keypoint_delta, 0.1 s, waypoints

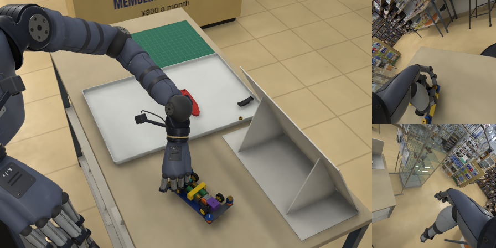R -190 542 341, 0 100 0, 90 0 -43, 96, tips 15 -12 123, 21 106 124, 4 106 125, -13 107 122, -28 104 102. L -41 975 752, 0 100 0, 8 0 100, 0, tips 12 -36 107, 25 -56 108, 7 -44 74, -10 -41 66, -22 -40 59. Base. Camera 1010, 0 70 71, 100 0 0

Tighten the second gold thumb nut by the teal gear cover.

R500500500t500500500 L500502500500500500501500500t496502499i504499499m500500499r500500500l500500500 B500500500
